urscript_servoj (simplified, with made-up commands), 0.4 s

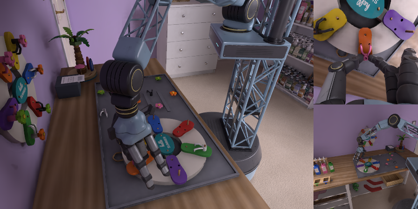R joints -45 64 24 66 -22 54 -68, 511 727 73, -5 4 -100, -73 68 6, 11, tips 0 -18 176, 30 111 168, 0 16 178, -30 111 168. Torso joints 517. Camera 417 1153 579, 5 -82 -57, -100 -6 1
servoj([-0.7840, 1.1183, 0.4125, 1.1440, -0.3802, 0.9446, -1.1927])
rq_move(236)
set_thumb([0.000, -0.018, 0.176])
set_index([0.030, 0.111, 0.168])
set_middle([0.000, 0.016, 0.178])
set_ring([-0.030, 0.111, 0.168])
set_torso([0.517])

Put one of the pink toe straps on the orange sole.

servoj([-0.7857, 1.1355, 0.4088, 1.1391, -0.3838, 0.9320, -1.1934])
rq_move(255)
set_thumb([0.000, -0.015, 0.175])
set_index([0.030, 0.117, 0.163])
set_middle([0.000, 0.011, 0.176])
set_ring([-0.030, 0.110, 0.168])
